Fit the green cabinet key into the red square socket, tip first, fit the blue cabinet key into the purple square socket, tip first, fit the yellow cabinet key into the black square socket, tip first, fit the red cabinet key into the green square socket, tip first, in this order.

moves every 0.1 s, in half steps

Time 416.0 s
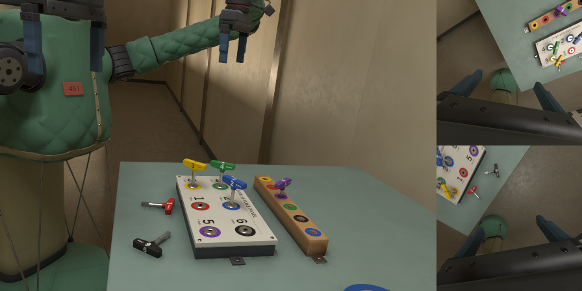C516 R440518395500600500457500410110e314457383 L509513499500600500457500410110e522476623

R499496503500500500497 L499498503
R506502508499500498500
R517510516498498496489
R533520528497496493500
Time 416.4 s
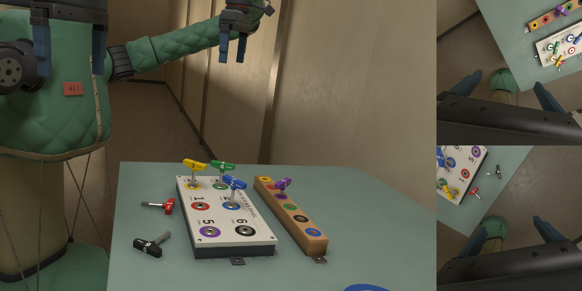C516 R442520397502600499458500409099e315457383 L509513499500600500457500410110e522476623

R550530540495496489491
R566538551493496486500
R573546556492494484491
R579548560494494483500
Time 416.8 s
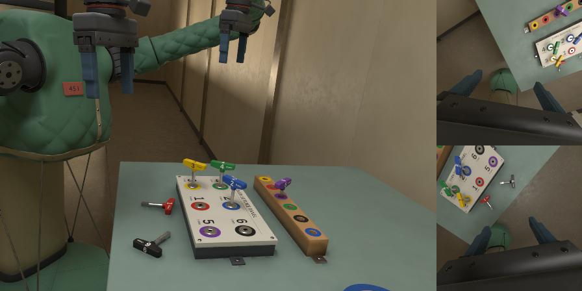C516 R456529406511599495461499408081e326451384 L510513499500600500457500410110e522476623

R580550562493494481491
R580550562493494481500
R578548561493494481490
R580548562493494481500e603500498
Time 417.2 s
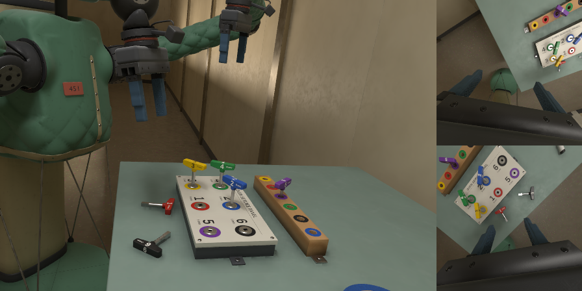C516 R473540418523597490465499406062e344444387 L509513499500600500457500410110e522476623

R581550563495492480474e608524484
R580550562495492480500e607548469
R580548562495492480500e608566462
R582550561495494480500e611570467
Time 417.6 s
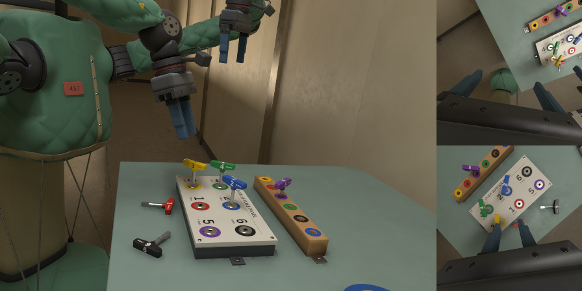C516 R490551431535593488470499405036e364451383 L510513499500600500457500410110e522476623

R582548561495494480500e611566478
R574542558496494482500e604546495
R561534549497496484500e588524509
R545524538497496488500e570514513
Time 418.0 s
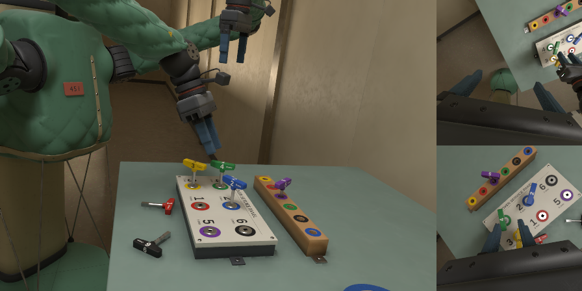C516 R504560441546588487473500404036e383459382 L510513499500600500457500410110e522476623

R529514524498498492500e549510510
R515506513499498494500
R504500505
hold
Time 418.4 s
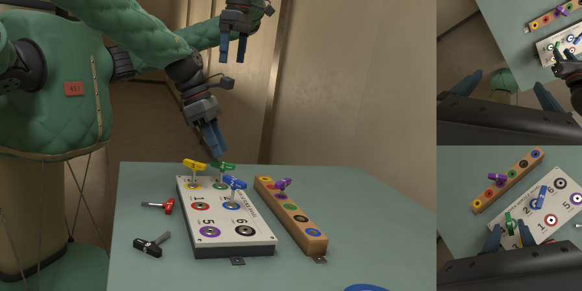C516 R508562443549586487474500403036e388460383 L510513499500600500457500410110e522476623

hold
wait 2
R498496501
R496494502
hold
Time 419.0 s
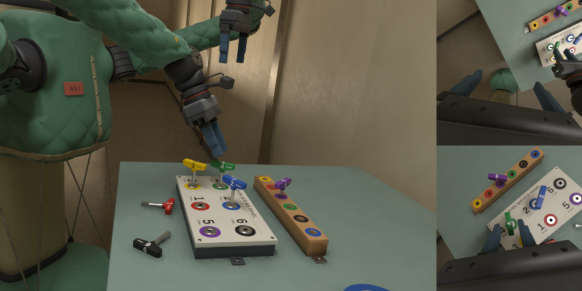C516 R507562443549586487474500403036e388460383 L510513499500600500457500410110e522476623

hold
hold
R501504502500500500497
R503512501
R505522502
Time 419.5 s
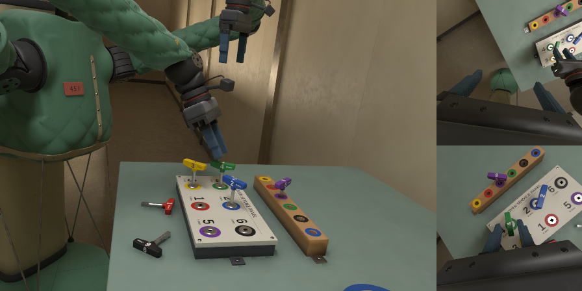C516 R508563443549586487474500403033e389460383 L510513499500600500457500410110e522476623

R507528501500500500493
R509530500
R507526501
R505518502
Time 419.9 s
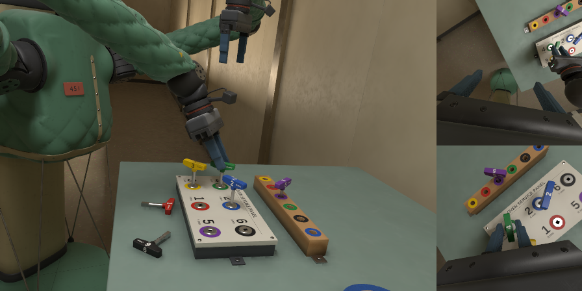C516 R510570443549586487474500403026e393463383 L510513499500600500457500410110e522476623

R501510502
hold
hold
hold
R499496503500500500474
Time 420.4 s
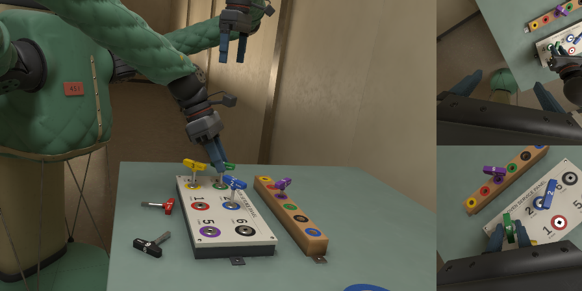C516 R510571443549586487474500403026e394464383 L510513499500600500457500410110e522476623

hold
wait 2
R498498501
hold
hold
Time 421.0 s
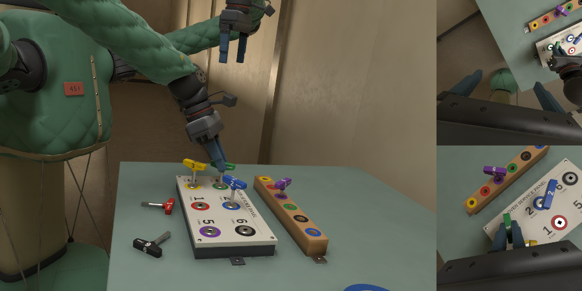C516 R510571443549586487474500403012e394464383 L510513499500600500457500410110e522476623

hold
R498492501
R498486501
R498476501
R497470499498502501500
